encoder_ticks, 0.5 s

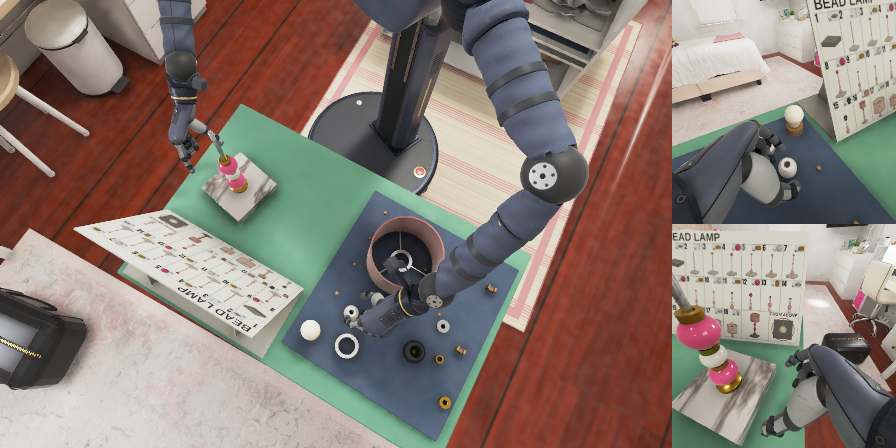R joints 67 32 -110 78 54 -7 73, 571 -48 69, -13 56 -82, 97 23 0, 59, tips 15 -4 125, 15 97 125, 6 43 75, -10 41 66, -22 39 59. L joints 69 74 -122 74 31 17 99, 492 494 68, 14 -48 -86, -96 -27 0, 30, tips 15 -16 124, 15 -78 125, 6 -43 75, -10 -40 66, -22 -39 60. Torso joints 743. Base. Camera 602 554 1081, -18 -24 -95, -80 60 0
2816,2417,795,2939,2657,1970,2876,59,15,-4,125,15,97,125,6,43,75,-10,41,66,-22,39,59,2837,2889,657,2884,2398,2239,3170,30,15,-16,124,15,-78,125,6,-43,75,-10,-40,66,-22,-39,60,743,0,0,2048

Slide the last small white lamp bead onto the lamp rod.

2816,2418,795,2939,2657,1970,2876,59,15,-4,125,15,97,125,6,43,75,-10,41,66,-21,39,59,2733,2808,710,2763,2460,2289,3132,30,15,-16,124,15,-78,125,6,-43,75,-10,-40,66,-21,-39,59,743,0,0,2048
